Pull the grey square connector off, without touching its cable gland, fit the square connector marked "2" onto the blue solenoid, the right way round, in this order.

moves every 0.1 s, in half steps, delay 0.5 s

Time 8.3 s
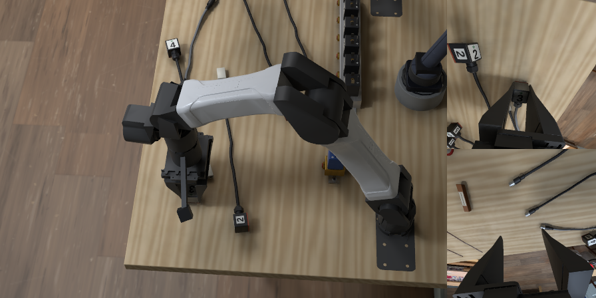C559 R494793558500600498491498400075 L470816416499600502401499516028

hold
hold
hold
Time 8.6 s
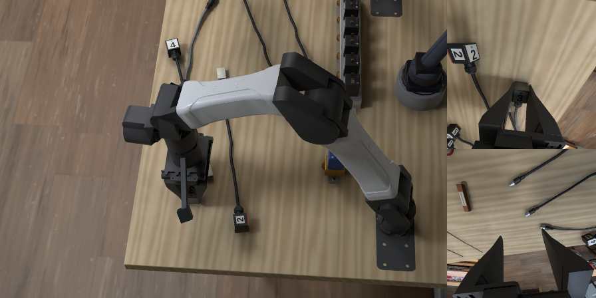C559 R494793558500600498491498400075 L470816416499600502401499516028

L502522506503502497500
hold
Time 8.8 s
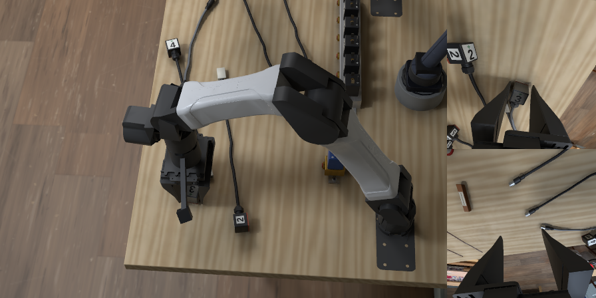C559 R494793558500600498491498400075 L469817416497600502401497516047

hold
L500476504504502500500
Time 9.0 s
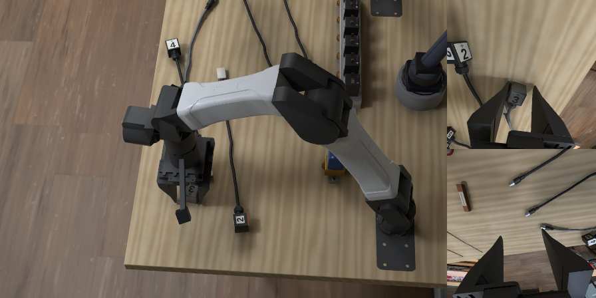C559 R494793558500600498491498400075 L468817417496600503401495516047

L501434504505500502500
L518406502505494496500
